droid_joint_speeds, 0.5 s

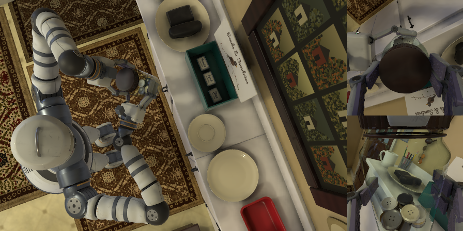R joints 126 28 88 133 8 52 73, 397 116 116, 61 79 4, 70 -56 44, 89. L joints -16 143 -85 97 120 101 -143, 349 123 194, 44 -15 -88, 49 87 10, 79. Torso joints 397. Camera 428 -145 1134, 3 10 -99, 94 -34 0

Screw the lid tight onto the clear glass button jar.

[0.00, 0.00, 0.00, 0.00, 0.00, 0.00, 0.00, 0.34, 0.00, 0.00, 0.00, 0.00, 0.00, 0.00, 0.00, 0.17, 0.000]
